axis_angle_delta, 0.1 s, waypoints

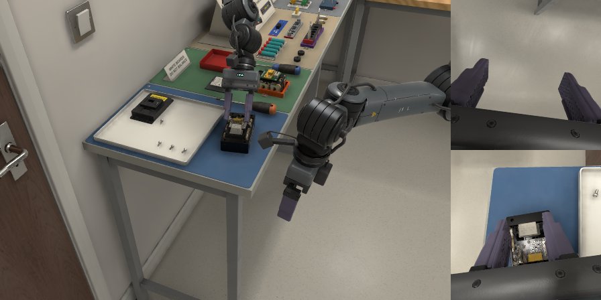R 420 -173 96, 46 45 -77, 70 -71 0, 44. L 500 146 109, 5 -14 -99, -89 -46 2, 94. Base. Camera 954 566 742, -43 -64 -64, -82 57 -1

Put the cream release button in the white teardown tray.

right position: 0.1 0.2 -0.6; rotation: -0.01 0.01 -1.00 0.7
left position: -0.1 0.0 -0.1
base: 0.0 0.0 0.0
